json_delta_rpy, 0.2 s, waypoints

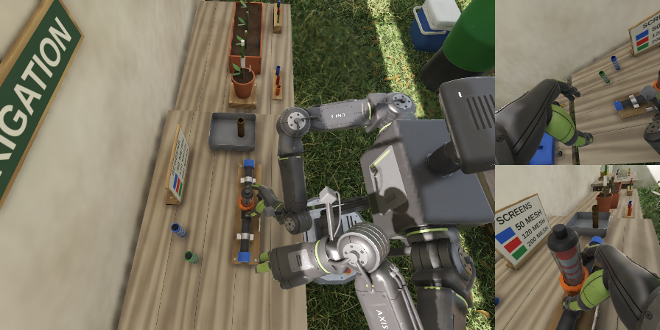R 494 -5 99, 70 1 -72, 2 -100 1, 71, tips 15 3 124, 24 90 125, 6 89 125, -10 41 61, -22 40 54. L 419 219 362, 0 0 -100, -99 -17 0, 75, tips 15 -2 124, 24 -92 126, 6 -92 126, -10 -40 66, -21 -39 59. Base. Camera 504 276 983, -1 -44 -90, -100 1 1

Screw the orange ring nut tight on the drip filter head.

{"right": {"position": {"x": 1.6, "y": -1.0, "z": 1.0}, "rotation": {"roll": 0.3, "pitch": -0.6, "yaw": 23.5}, "grip": 0.73, "thumb": {"thumb_x": 0.0, "thumb_y": 1.0, "thumb_z": 0.0}, "index": {"index_x": 0.0, "index_y": -0.2, "index_z": 0.1}, "middle": {"middle_x": 1.0, "middle_y": 0.0, "middle_z": 0.0}, "ring": {"ring_x": -0.1, "ring_y": 0.2, "ring_z": 1.2}, "little": {"little_x": 0.0, "little_y": -1.0, "little_z": 4.0}}, "left": {"position": {"x": 0.3, "y": -0.9, "z": 0.4}, "thumb": {"thumb_x": 0.2, "thumb_y": 0.1, "thumb_z": 0.0}, "index": {"index_x": 0.0, "index_y": -0.2, "index_z": 0.0}, "ring": {"ring_x": 0.0, "ring_y": -0.1, "ring_z": -0.2}, "little": {"little_x": 0.3, "little_y": -0.1, "little_z": -0.2}}, "base": {"forward": 0.0, "left": -0.1, "turn_left": 0.0}}
